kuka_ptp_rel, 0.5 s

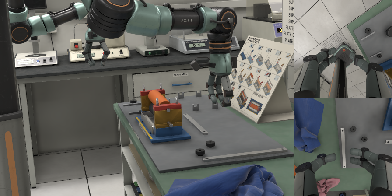R joints -7 50 94 50 -85 -69, 392 -490 989, 0 0 -100, 31 95 0, 30, tips 0 -24 129, 12 23 130, -12 23 131. L joints -5 27 115 28 -107 137, 380 335 1016, 0 0 -100, 59 -81 0, 32, tips 0 25 146, 12 -24 147, -12 -24 147. Torso joints 924. Base. Camera -418 -1550 1332, 47 85 -23, 87 -49 -5

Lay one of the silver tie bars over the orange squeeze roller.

R: PTP_REL {A1 3.85, A2 -11.51, A3 -13.48, A4 -10.88, A5 5.95, A6 -8.98}
R: GRIP(29.3)
L: PTP_REL {A1 -0.08, A2 0.34, A3 -0.11, A4 0.38, A5 0.26, A6 0.09}
L: GRIP(32.3)
